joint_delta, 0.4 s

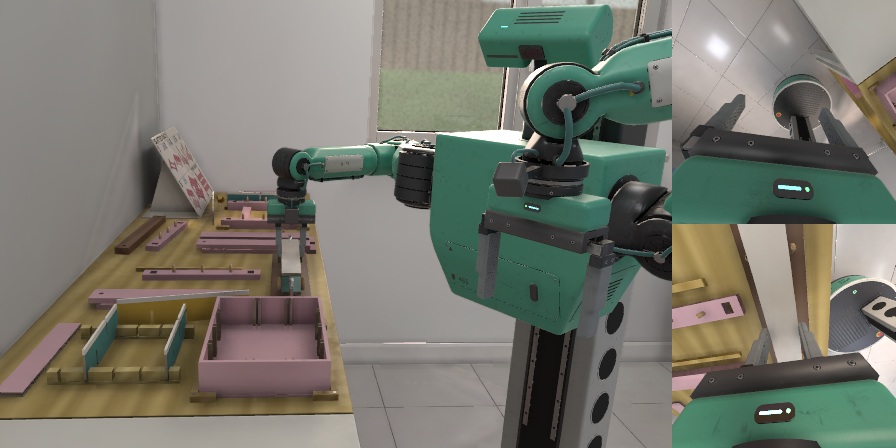R joints 95 132 -94 137 -92 92 -51, 189 -547 80, 0 0 -100, -83 55 0, 42. L joints -22 135 39 122 130 -75 51, 433 251 275, 0 0 -100, 0 -100 0, 110. Torso joints 518. Base. Camera 964 573 506, -61 -75 -25, -78 62 4

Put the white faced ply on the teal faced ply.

R497504461497474465495498 L500500500500500499500500 B500500500
